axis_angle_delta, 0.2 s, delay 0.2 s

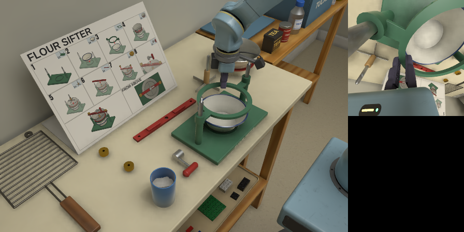R 496 35 934, -1 2 -100, -63 78 2, 12. Camera 101 701 1509, 49 -55 -68, -75 -66 0

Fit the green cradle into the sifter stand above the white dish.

position: 0.0 0.0 -0.2; gripper: 2.6
